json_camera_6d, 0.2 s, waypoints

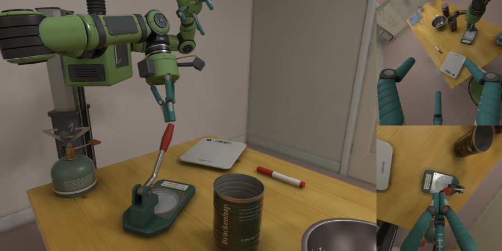R -43 -20 623, 19 98 -8, 38 -15 -91, 2. L 42 -370 923, 30 79 -54, -92 9 -38, 102. Camera 362, -2 -96 -30
{"right": {"position": [-0.043, -0.020, 0.623], "rotation": [0.906, -0.147, 0.396, 0.376, -0.147, -0.915], "gripper": 0.002}, "left": {"position": [0.042, -0.370, 0.923], "rotation": [0.252, -0.612, -0.750, -0.920, 0.089, -0.382], "gripper": 0.102}}

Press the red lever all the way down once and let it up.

{"right": {"position": [-0.051, -0.049, 0.593], "rotation": [0.908, -0.143, 0.393, 0.372, -0.152, -0.916], "gripper": 0.000}, "left": {"position": [0.043, -0.370, 0.922], "rotation": [0.253, -0.611, -0.751, -0.920, 0.089, -0.382], "gripper": 0.102}}
